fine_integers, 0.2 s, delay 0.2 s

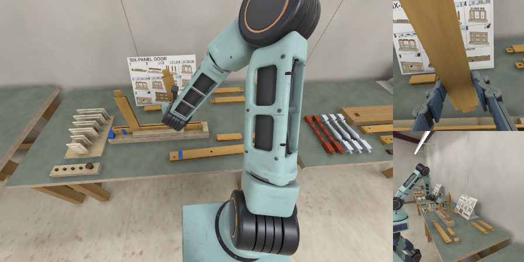R 570 192 216, 85 6 -52, 14 -98 12, 47. Base. Camera -6 129 728, 61 -5 -79, -8 -100 0
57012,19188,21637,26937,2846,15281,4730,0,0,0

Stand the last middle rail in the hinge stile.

52500,23263,21534,26546,111,16867,3649,-5,25,0
